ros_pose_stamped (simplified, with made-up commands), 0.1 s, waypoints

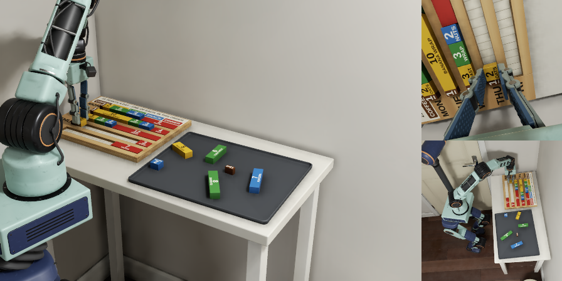R 409 378 53, -1 0 -100, -98 -22 1, 25. Base. Camera -548 -1069 845, 65 60 -46, 69 -73 1
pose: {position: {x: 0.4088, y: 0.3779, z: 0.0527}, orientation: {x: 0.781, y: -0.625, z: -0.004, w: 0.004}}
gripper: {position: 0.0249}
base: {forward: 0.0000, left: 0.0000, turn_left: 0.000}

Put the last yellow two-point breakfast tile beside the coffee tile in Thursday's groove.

pose: {position: {x: 0.4089, y: 0.3807, z: 0.0447}, orientation: {x: 0.781, y: -0.624, z: -0.003, w: 0.003}}
gripper: {position: 0.0351}
base: {forward: -0.0001, left: 0.0000, turn_left: 0.000}
